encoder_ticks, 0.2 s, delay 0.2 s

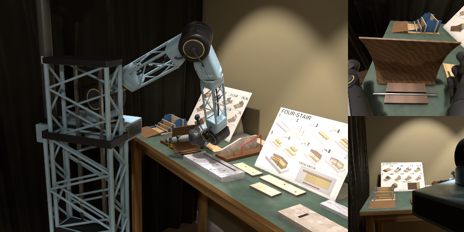R joints 100 56 33 125 37 55 -65, 391 -262 929, 59 74 -33, 78 -62 1, 152, tips 0 -107 166, 30 107 168, 0 107 167, -30 106 168. Torso joints 536. Camera -1328 -897 1505, 90 37 -25, 38 -92 1
3183,2680,2427,3474,2464,2671,1303,152,0,-107,166,30,107,168,0,107,167,-30,106,168,536

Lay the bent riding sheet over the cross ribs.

3172,2693,2432,3478,2474,2649,1298,152,0,-104,170,30,102,171,0,102,172,-30,102,171,536
